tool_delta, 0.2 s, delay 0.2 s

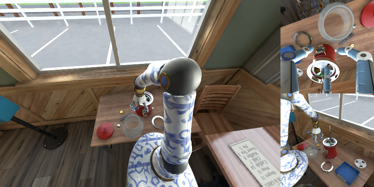R -6 619 407, -1 100 -1, -77 0 64, 68, tips 0 -50 147, 34 20 142, -32 19 139. Base. Head -7 49. Camera 882, 0 75 66, 100 0 0

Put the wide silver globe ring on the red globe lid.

R460502492500499534468t500517487i484491490m515492493 B500500500
